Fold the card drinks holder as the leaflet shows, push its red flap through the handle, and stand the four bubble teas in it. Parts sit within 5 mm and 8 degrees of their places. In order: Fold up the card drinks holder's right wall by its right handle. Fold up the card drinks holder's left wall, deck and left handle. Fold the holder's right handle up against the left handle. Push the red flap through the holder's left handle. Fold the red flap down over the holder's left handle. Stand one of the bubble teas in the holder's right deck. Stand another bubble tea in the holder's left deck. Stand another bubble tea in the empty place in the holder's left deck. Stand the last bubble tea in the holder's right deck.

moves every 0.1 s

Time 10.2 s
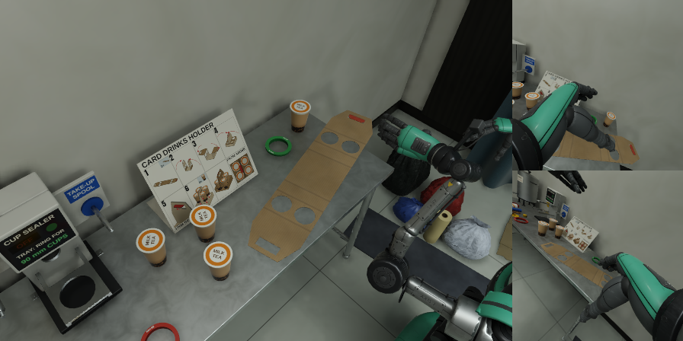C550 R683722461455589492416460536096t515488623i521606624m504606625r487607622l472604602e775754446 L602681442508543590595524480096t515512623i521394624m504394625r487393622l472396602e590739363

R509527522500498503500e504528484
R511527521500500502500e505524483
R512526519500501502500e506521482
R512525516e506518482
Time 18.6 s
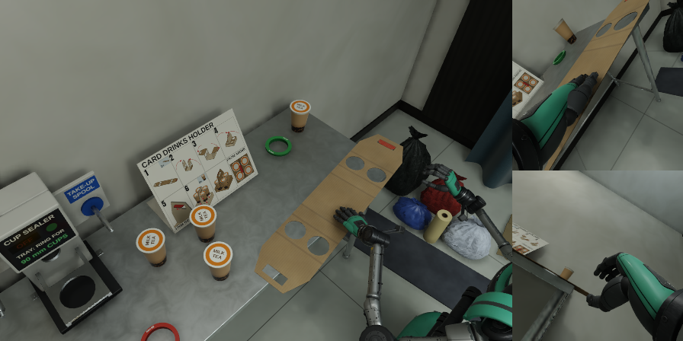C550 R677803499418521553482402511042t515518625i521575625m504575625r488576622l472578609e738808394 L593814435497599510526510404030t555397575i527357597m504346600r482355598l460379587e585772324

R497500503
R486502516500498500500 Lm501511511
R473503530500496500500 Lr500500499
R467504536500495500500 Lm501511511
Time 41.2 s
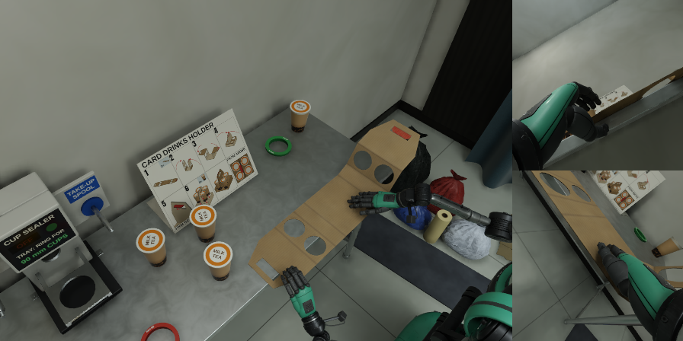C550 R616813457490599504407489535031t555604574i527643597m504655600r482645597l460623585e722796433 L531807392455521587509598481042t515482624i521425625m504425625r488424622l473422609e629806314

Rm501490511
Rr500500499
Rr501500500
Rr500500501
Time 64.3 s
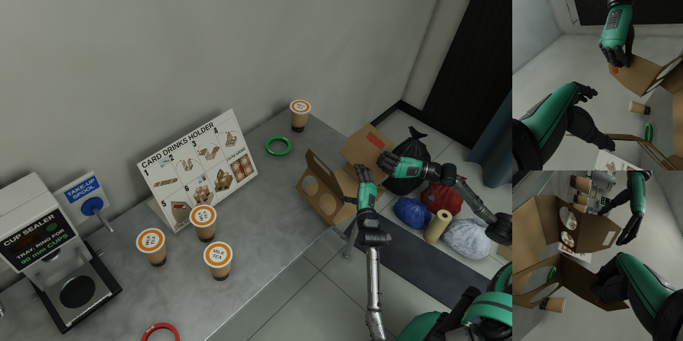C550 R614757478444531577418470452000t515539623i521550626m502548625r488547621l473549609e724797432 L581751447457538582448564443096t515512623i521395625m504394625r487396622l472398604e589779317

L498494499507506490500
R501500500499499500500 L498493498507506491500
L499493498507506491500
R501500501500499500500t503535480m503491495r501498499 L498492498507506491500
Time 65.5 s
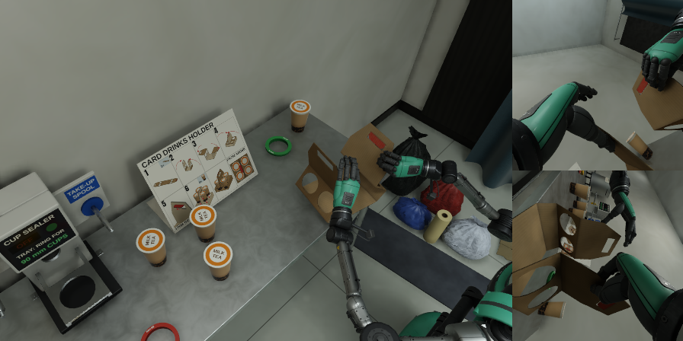C550 R614757478439531573421470447000t516539623i521551626m506549625r488547621l473549609e727795435 L575745451501529596470591473096t515513623i521394624m504394625r487393622l472396602e575744317

L489498508503508492500
R500500500499498500500 L488498511503504494500
L488498514
R501501501500498500500 L487498516502499498500
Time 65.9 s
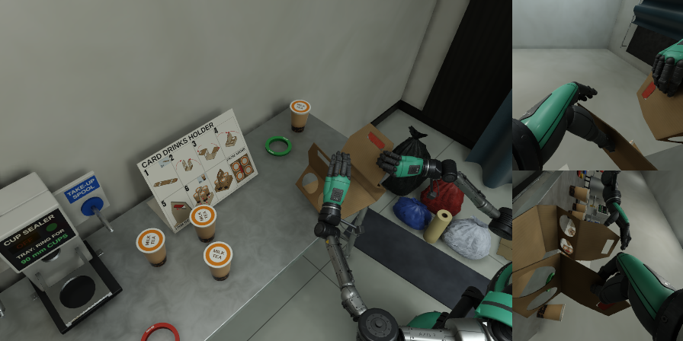C550 R614757478437531572422470445000t516539623i521551626m506549625r488547621l473549609e728794436 L570745455510525596476595478096t515513623i521394624m504394625r487393622l472396602e575744325

Rm499490494r500497499 L486497516503498498500
R500501501500498500500 L486498515503498498500
R500500500e500500501 L486498515502498498500
R500500500499498499500e500500501 L486498515502498498500e504498521
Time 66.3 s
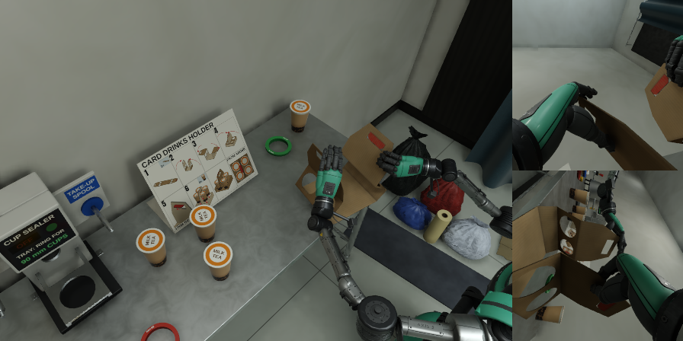C550 R614757478436530570424470443000t516539623i521551626m506549625r488547621l473549609e729793437 L564744462509521597479596481096t515513623i521394624m504394625r487393622l472396602e576745333

R500500500 L488498513502499498500
R501499500500499500500 L493499507
R501500500 L498500502
hold
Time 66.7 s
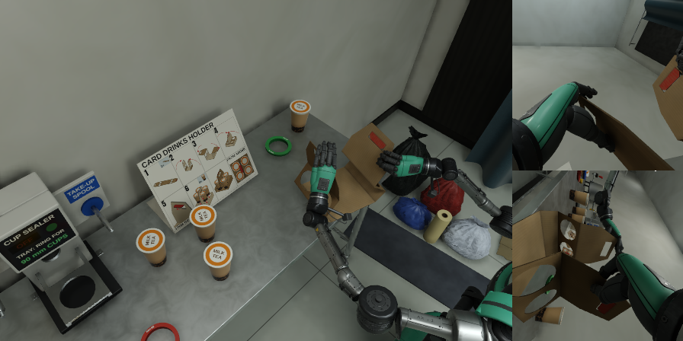C550 R614757478435531569424470442000t516540623i521551626m506549625r488546621l473549609e729793437 L561743466509519598481597482096t515513623i521394624m504394625r487393622l472396602e578744339

hold
hold
hold
Rt502534481i497476487r501497499 L500499500
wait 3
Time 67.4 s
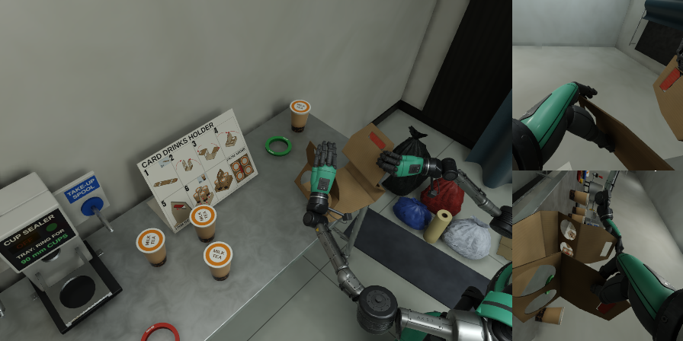C550 R614757478435531569424470442000t516540623i521551626m506549625r488546621l473549609e729793437 L561743466509519598481597482096t515513623i521394624m504394625r487393622l472396602e578744339

R495501498504498496500 L506500509496499504500
R490502496508496493500 L513500519493498508500
R489502496510495492500 L517500525491498509500
R489503496510494492500 L515501525491498509500
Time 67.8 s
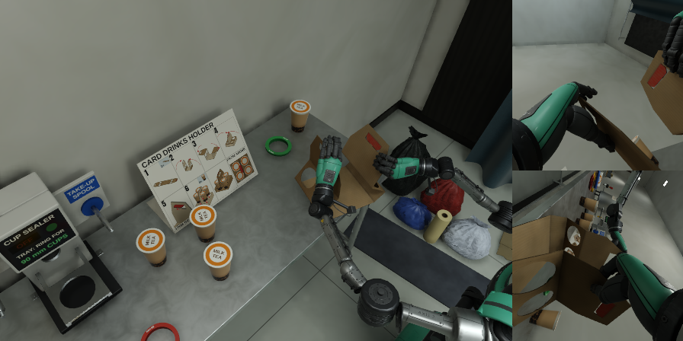C550 R610758476434528569425483435000t516540623i521552626m506549625r488546621l473549609e728790441 L566744473504530595472592473096t515513623i521394624m504394625r487393622l472396602e579741342

R489502495511494492500 L515501525491498509500
R488502495511495492500 L516501525490498510500
R488502494511494492500 L516501525490498509500
R489501494511493492500 L515501525490498509500
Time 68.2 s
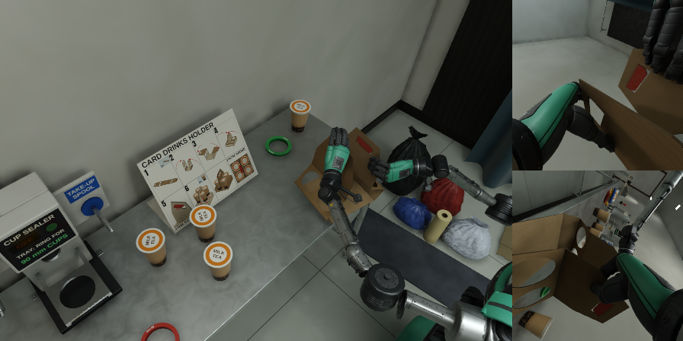C550 R605758474432525569430503429000t517540623i522552626m506549625r488546622l473549609e725786445 L572745483497542591461583460096t515513623i521394624m504394625r487393622l472396602e581736350

R489501496511494492500 L516501525491498509500
R489502497510495493500 L515500523492498509500
R493501497506496496500t501533482i497475487m499489494r501496498 L509500514494498506500
L503499504
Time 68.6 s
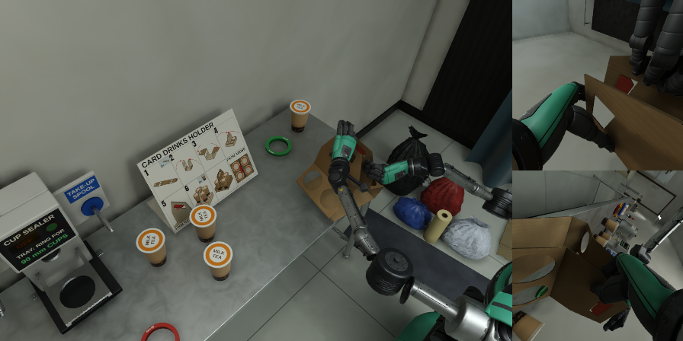C550 R601759473430524567435517426000t516540623i521552626m504549625r488546622l473549609e722781449 L576746491489550586454574451096t515513623i521394624m504394625r487393622l472396602e586730358

Rm500490495
R500499500501500500500t501533482i497474486m502494497 L500500499
hold
R500500500m500490494
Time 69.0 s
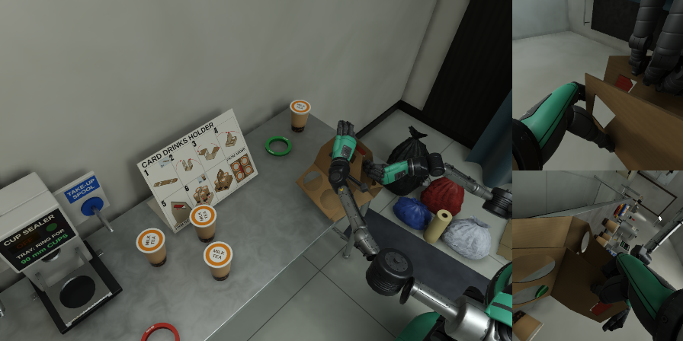C550 R601759473430523567435518426000t516540623i521552626m504549625r488546622l473549609e722781449 L576746491489550586454574451096t515513623i521394624m504394625r487393622l472396602e586729358

R500500499m501491495 L501500500500501500500t500495501i500502501m500503500r500503500l500502501
R496500497 L502500501498504503500t500490501i500508501m500509500r500509500l501506503
R492500494i497475487m498489493 L503500502495506507500t500486501i500511501m500513500r500511500l501508504
R490499493 L503499502493508509500t500487501i500513500m500513500r500511500
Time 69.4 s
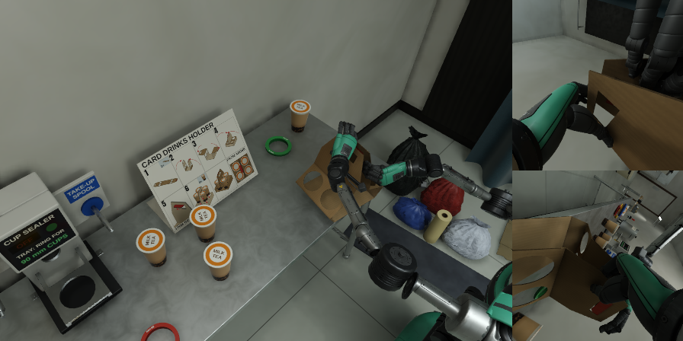C550 R599759471430523567435518426000t516540623i521551626m505549625r488547622l473549609e720781449 L577746491491554584446569451084t515503624i521404625m504404625r487403622l472402606e588727360

R490499493m500490494r501495497 L504499502492508509500i500511500m500512500r500511500l500506503
R490499493 L504499502493508508500i500512500m500512500r500511500l500507503
R491500494 L504500502493508508500t500498498i500512500m500512500r500511500l500508503
R494500495t500533482m497487492 L503501502493508509500t500493499i500512500m500512500r500511500l500511502
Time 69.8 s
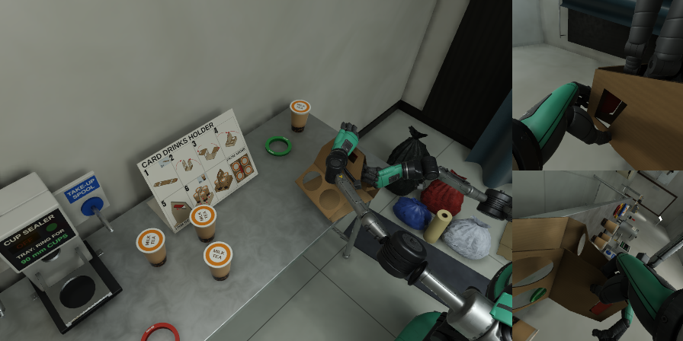C550 R595759469430524567435518426000t516540623i521551626m508549625r488547622l473549609e716781448 L578747492494561579433556451062t514496624i521419625m504419625r487416622l473411609e594723366

R498500498500500501500 L504501502492507509500t501497500i500499500m500499500r500505500
L502503500492504510500t501495501i500498500m500496500
Rm500491495 L501505499492501511500t501490500i500503500m500501500r500501500l500503499e506499506
Re499501499 L499507499493500511500r500506500l500507499e504499503
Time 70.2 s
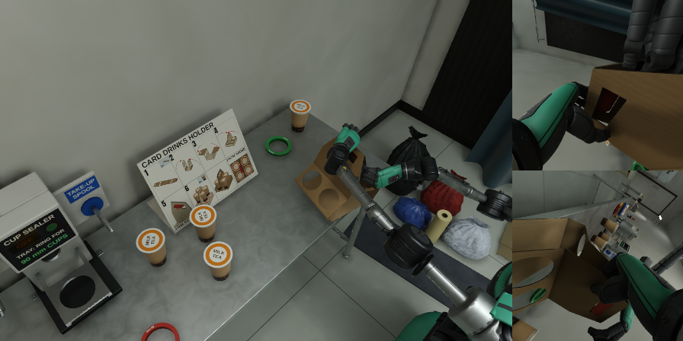C550 R595759469430523567435517426000t516540623i521551626m504549625r488547622l473549609e716782448 L579749492488569572423539450054t514490625i521422626m504420625r487421622l473419609e600722372

L498508499493500511500e506498505
L499509499492500511500t501493499i500504499m500504499r500507500l500507500e506498505
L499506499493500511500t502494500i500504500m500504500r500506500l500505500e505497504
L499504499495500507500t501494500i500504500m500504500l500504500e504500502
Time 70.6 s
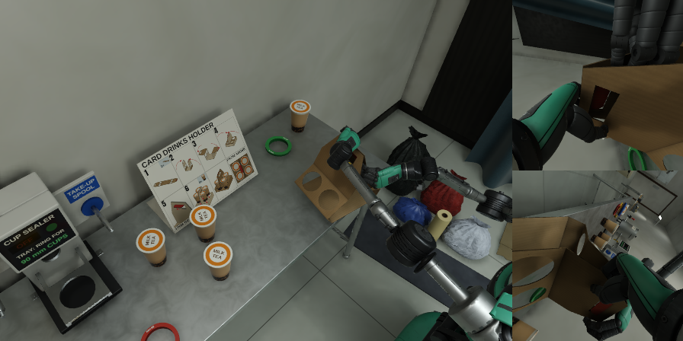C550 R595759469430523567435517426000t516540623i521551626m504549625r488547622l473549609e715782447 L577752491477573565418522447041t514483624i521427625m504426625r487429622l473427609e602722374

Lt501495500i500504500m500504500r500504500l500503500e502500501
Lt501498500i500498500m500499500r500495500l500495500
hold
hold
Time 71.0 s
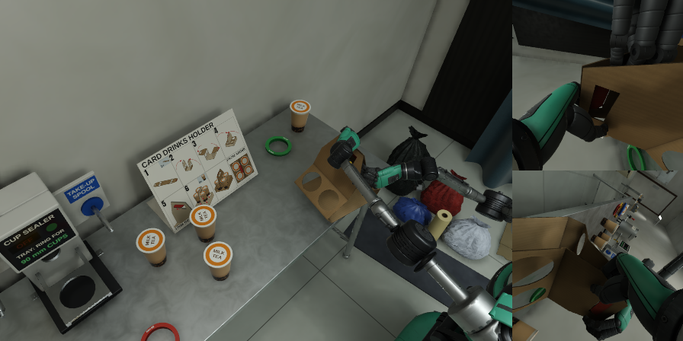C550 R595759469430523567435517426000t516540623i521551626m504549625r488547622l473549609e715782448 L577752491477573564418520447040t514482624i521427625m504426625r487426622l473424609e602722374

Rt499521491i498485493m500495497r500497498 Lt502499500
Rt500504499i500497499m500499500r500499500
Rt500499500i499501500m500501500r500501500l500501500 Lt502498500
R500500500t499499500i497502500m500502500r500502500l500502500
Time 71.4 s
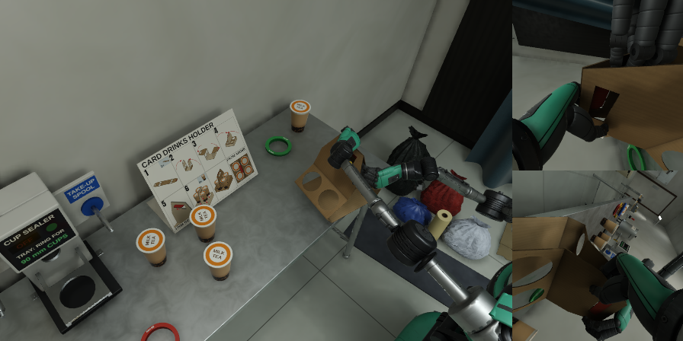C550 R595759469430523567435517426000t517537624i522552626m504550626r488548622l473550609e715782448 L577752491477573564418521447041t515481624i521426625m504425625r487425622l473423609e602722374

Rt499499499i499502499m500502499r500502500l499502500
Rt499498500i500502500m500503500r500503500l500503500 Lt501498500
Rt499493500i500512501m500510500r500510500l500511500
Rt499489500i500511500m500512500r500515499l500514500
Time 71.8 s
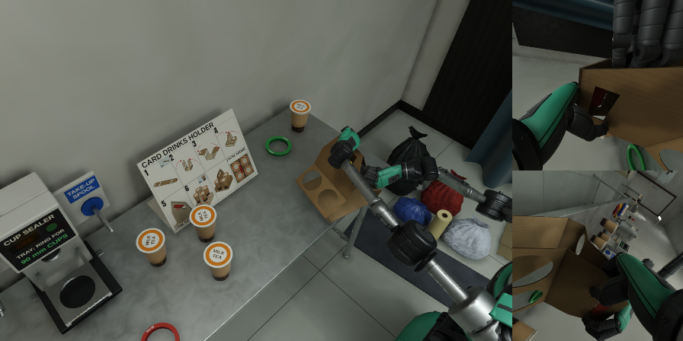C550 R595759469430523567435517426010t515533624i521559626m504557626r488555622l472557609e715782448 L577752491477573564418521447039t516480624i521426625m504425625r487425622l473423609e603722374

Rt499492501i500508500r500511499l500511500
Rt500498501i500502499l500506500 Lt500501500
Rt500503501m500501500r500503500
Rt500503500
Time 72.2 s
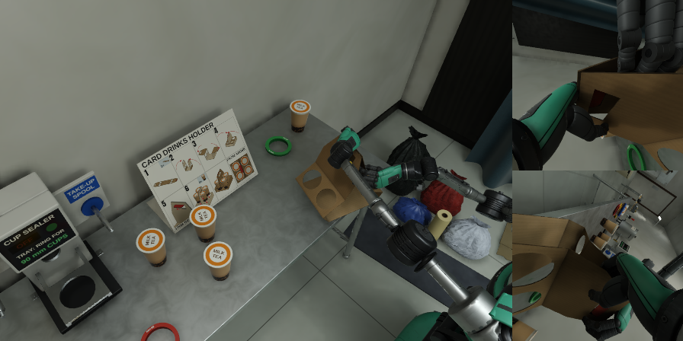C550 R595759469430523567435517426019t515529625i521563625m504563625r488564621l472566609e715782448 L577752491477573564418521447040t516480624i521426625m504425625r487425622l473423609e603722374

R501499499r500501500
R503499495
R506500490 L500502499500500501500
R511500482 L500506498499499502500
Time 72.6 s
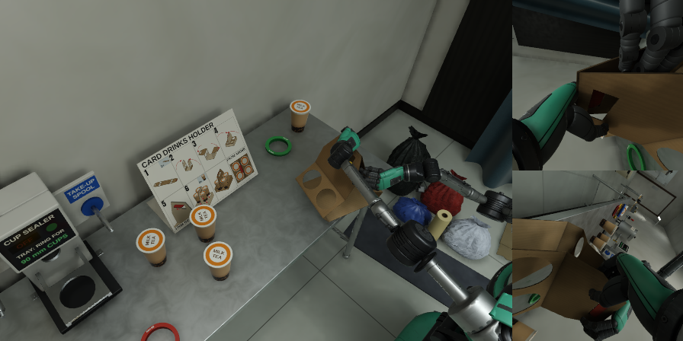C550 R596759466430523567435517426018t515530624i521563625m504563625r488564621l472566609e716783447 L577753491476573564418520447040t515481624i521426625m504425625r487425622l473423609e602722374

R516500474 L499510497498499504500
R521499469 L498512497497499505500t499500500
R527499470 L498513497497499505500
R535499478e528507493 L498513498497499505500e497503498
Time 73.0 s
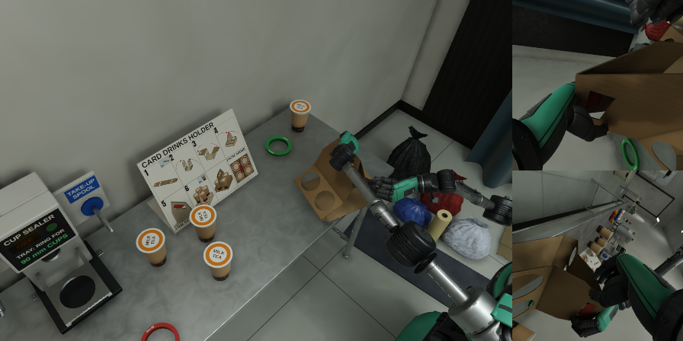C550 R606759454430523567435517426018t515530624i521563625m504563625r488564621l472566609e722787445 L576758489470574560418512445040t515481624i521426625m504425625r487425622l473423609e601720372

R535500488e530504495 L498512498497500504500
R521500495e519501498
Re506500500 L500503499500500501500
L499501500
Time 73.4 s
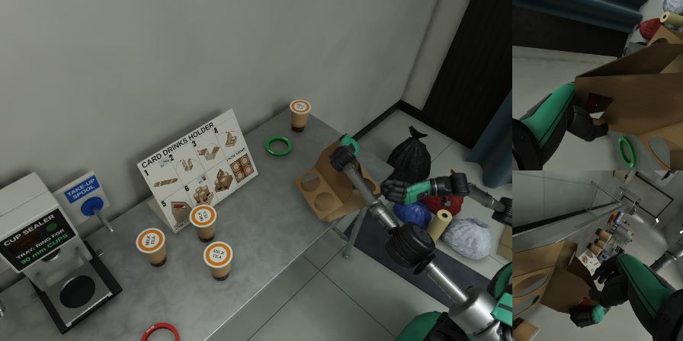C550 R614759452430523567435517426018t515530624i521563625m504563625r488564621l472566609e731788444 L576760488468575559417509444040t515481624i521426625m504425625r487425622l473423609e600721372

hold
hold
hold
R500499501
hold
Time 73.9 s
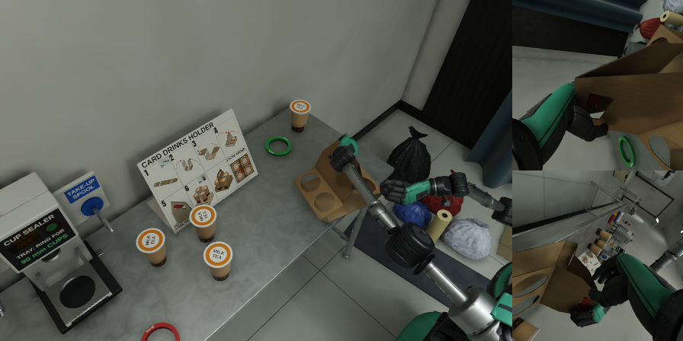C550 R613759452430523567435517426018t515530624i521563625m504563625r488564621l472566609e731788444 L576761489468575559417509444040t515481624i521426625m504425625r487425622l473423609e600721372

R500499500
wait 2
L500501501500498500500t500496500i500504500m500504500r500505500l500505500
L500502502501497500500t500495500i500505500r500506500l500506500
L500503502501497500500i500505500m500504500r500506500
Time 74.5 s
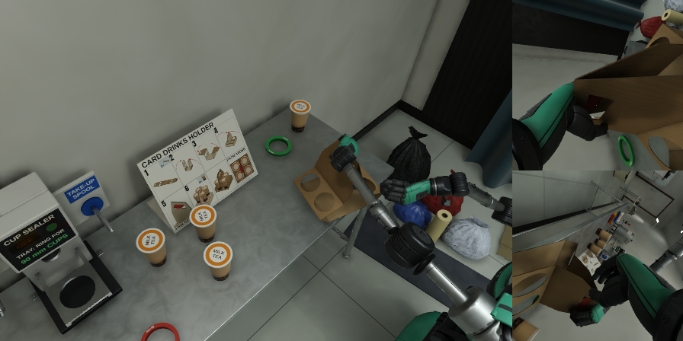C550 R613759452430523567435518426018t515530624i521563625m504563625r488564621l472566609e731788444 L576761489467575558419509443035t515478624i521429625m504428625r487428622l473427609e600721372

L500503502501496500500t500496500i500505500m500504500r500506499l500505500
L500503502500496500500t500501500i500499500m500504500r500501499l500505500
L500503502500496499500m500504500l500505500
L501503503501497499500m500502500l500505500
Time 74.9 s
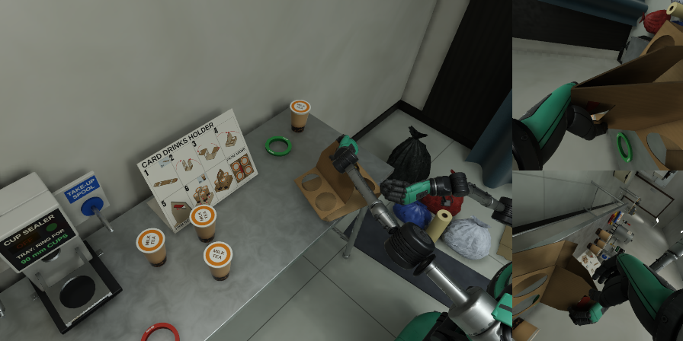C550 R613759452430523567435518426018t515530624i521563625m504563625r488564621l472566609e731788444 L576762489465575557422510438033t514479625i521430625m504432625r487431621l473433609e600720371

L500503502501497500500t502483496i500509498m500502499r500501500l500502500e497502498
L500504502501496500500t504467490i500518496m500505498r500503500
L500504502501496499500t505458483i499523493m500509497r501504499l500502500
L500503502500496499500t504468486i499517494m500510496r501506498l500504500
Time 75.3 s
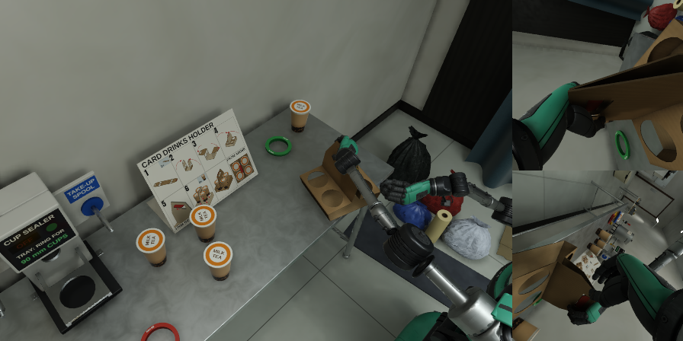C550 R613759452430523567435518426018t515530624i521563625m504563625r488564621l472566609e731788444 L576764490462574555425511434007t517460621i521440624m504436624r488433621l473435609e599720371

L501502502501497500500t502477489i499515495m500510497r501507498l500505499
L501502503501497500500t501482491i500516494m500510497r500501500l501506499
L500503502501496500500t500481491i500516494m500511497l502506499
Lt500482492i500517493m501510497r500501500l500500501
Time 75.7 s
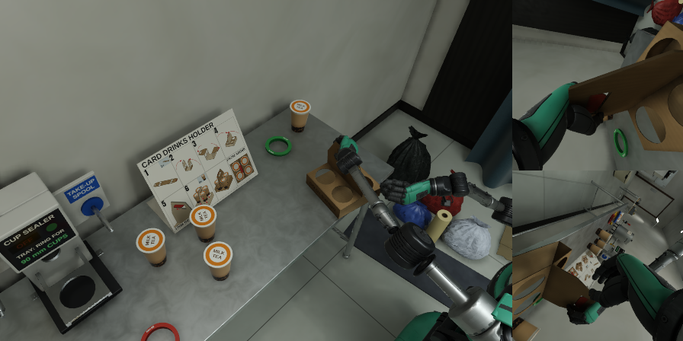C550 R613759452430523567435518426018t515530624i521563625m504563625r488564621l472566609e731788444 L576764491460575554429512431000t517457620i520443623m504441623r488436620l473440608e599719371

Lt500480491i499518493m501511496l500499500
Lt500478489i499519492l500501500
Lt500477489i500519492m500511496r500502500l500501500
L500500501t501475488i502520491
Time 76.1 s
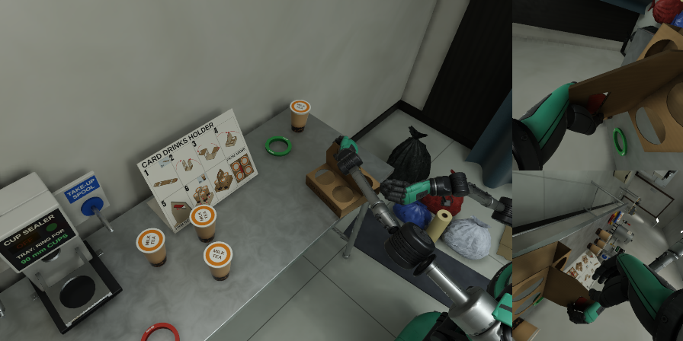C550 R613759452430523567435518426018t515530624i521563625m504563625r488564621l472566609e731788444 L576765491460575553429512430000t515458621i517445624m504443624r488438620l473441609e599719371

hold
Lt502474487i502521490m501511495r500501500l500501500
hold
hold
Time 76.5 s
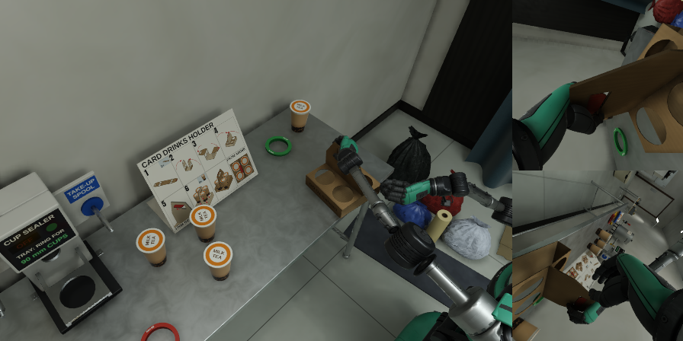C550 R613759452430523567435518426018t515530624i521563625m504563625r488564621l472566609e731788444 L576765491460574554429512430000t516458622i522446624m504444624r488440620l472442609e600719371

Rt504502500i500505501m500501500 Lt500473487i497519491m501511495r500501500l500501500
Rt527513497i501522502m500512504r499505502l500501500
Rt546531485i503553492m499544504r498523503l496512500
Rt546548469i504565479m500571490r496551497l491530495
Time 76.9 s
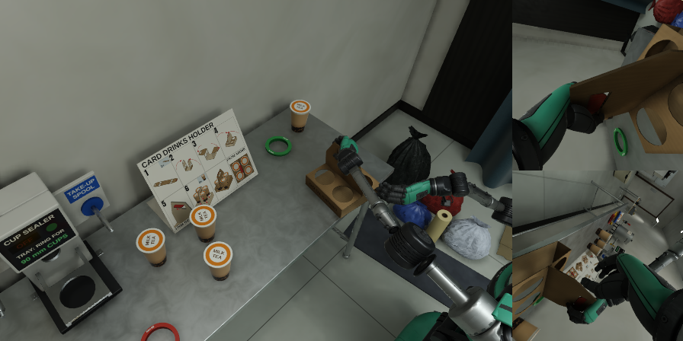C550 R614759452430523567435518426032t551548618i523600625m503591631r487578624l470572610e731788444 L576765491460574554429512430000t516459622i524446624m505444625r488441620l472442609e599719371

Rt522556458i504553473m501568479r495570478l488545485 Lt500473486r500501500l500502500
Rt494548462i502529479m501542479r497552477l490543478
Rt488527478i501512488r499527482l495527482
Rt490511492i501506494m500510491r500509491l500511489 Lm500512494r500501500l502502499
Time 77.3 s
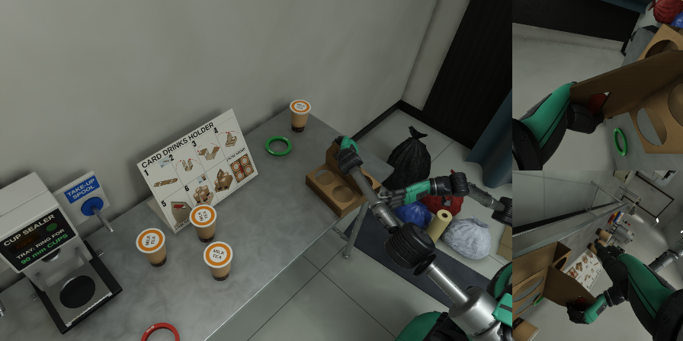C550 R613759452430523567435518426027t558602576i526641599m504647609r483640602l459620589e731788444 L576765491460574554429512430000t516459622i524446624m505444624r488441620l472443609e599719371

Rt496503499m500507492r500506494l501503496
R503501504494501500500l501502497 Lt499479490i495516492m500510495
R510504511484503499500t498501500 Lt499481492i495515493m501509495l501501500
R514506516477505498500t499501499m500499500 Lt500478490i497517492m501510495l501500500
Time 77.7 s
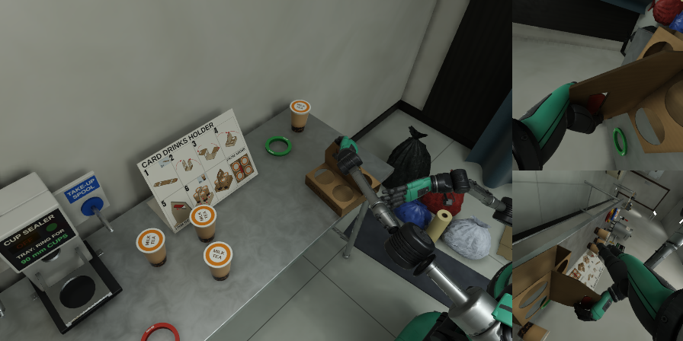C550 R616760454432533565433507426029t556603575i527644597m504650606r483645598l460622585e732788443 L576765491460575553429512430000t513459623i517446624m504445624r488442620l474444609e599719371

R514507517475506498500m500499500 Lt503474487i502519491m501510495r500501500l499500500
R511507517475507499500t501500499m500504495e501505494 Lt503472486m501510495
R509507516475507499500e499506494 Lt502470485i497521490m501512494r500501500
R507506515475506498500t501500500e497504496 Lt502470485r500501500
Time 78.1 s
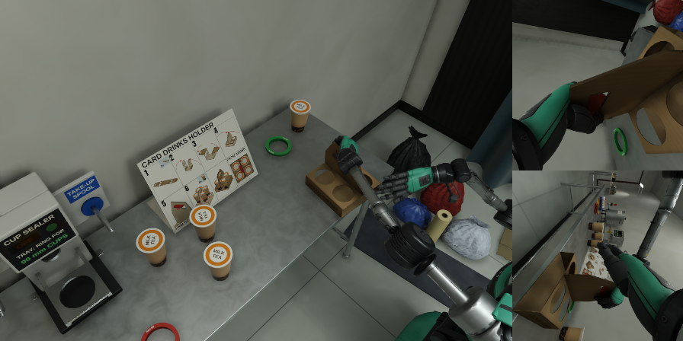C550 R621764461438556554427482434028t556604574i527644597m504650606r483645598l460623585e733789442 L576765491460574553429512430000t514459623i522447624m504445624r488443620l473444609e600719371

R506506515476506498500
R504506515476506498500t499500500m500499500 Lt502473487i497519491m501510495
R502507514475507498500 Lt501480492i498515493m501508496
R500506514475507499500t497501500 Lt501481492
